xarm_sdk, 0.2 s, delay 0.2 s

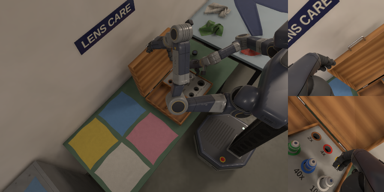R 462 -4 82, 2 -2 -100, 97 26 2, 62, tips 14 8 124, 24 86 125, 6 85 125, -10 40 66, -21 39 60. L 519 244 486, 0 0 -100, -100 0 0, 96, tips 15 12 123, 21 -106 124, 4 -106 125, -13 -107 122, -28 -104 102. Base. Camera 104 732 1224, 39 -29 -87, -75 -66 -11
right.set_servo_cartesian([462.0, -4.2, 82.4, 178.9, 1.2, 104.9])
right.set_gripper_position(549)
right.move_thumb(14.4, 8.5, 124.4)
right.move_index(23.6, 85.5, 125.2)
right.move_middle(5.9, 85.4, 125.4)
right.move_ring(-9.5, 39.7, 65.5)
right.move_little(-21.3, 39.2, 59.7)
left.set_servo_cartesian([518.8, 244.1, 486.0, 179.8, -0.1, -90.0])
left.set_gripper_position(850)
left.move_thumb(15.1, 12.0, 123.1)
left.move_index(21.1, -105.7, 124.2)
left.move_middle(4.0, -106.2, 125.3)
left.move_ring(-12.5, -106.9, 121.5)
left.move_little(-28.1, -104.4, 102.2)
base.move(0.0, 0.0, 0.0)

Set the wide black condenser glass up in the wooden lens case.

right.set_servo_cartesian([468.1, -16.7, 128.1, 178.9, 1.2, 104.9])
right.set_gripper_position(555)
right.move_thumb(14.5, 8.0, 124.4)
right.move_index(23.6, 85.9, 125.1)
right.move_middle(5.9, 85.1, 124.7)
right.move_ring(-9.6, 39.7, 65.7)
right.move_little(-21.3, 39.5, 59.0)
left.set_servo_cartesian([518.7, 244.1, 486.1, 179.9, -0.1, -90.0])
